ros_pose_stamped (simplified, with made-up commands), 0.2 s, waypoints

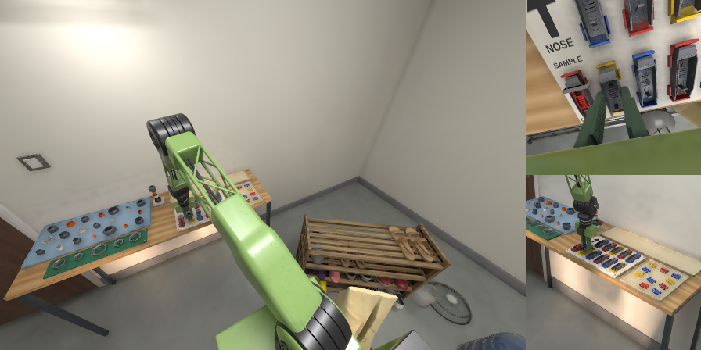R 882 243 32, 0 0 -100, 0 -100 0, 25. Base. Camera 18 156 930, 71 -36 -61, -45 -89 0
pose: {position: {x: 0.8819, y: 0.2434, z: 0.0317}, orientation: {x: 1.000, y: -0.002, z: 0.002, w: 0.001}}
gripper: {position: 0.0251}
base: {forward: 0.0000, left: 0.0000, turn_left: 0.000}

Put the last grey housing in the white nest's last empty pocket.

pose: {position: {x: 0.8823, y: 0.2431, z: 0.0221}, orientation: {x: 1.000, y: -0.002, z: 0.002, w: 0.001}}
gripper: {position: 0.0211}
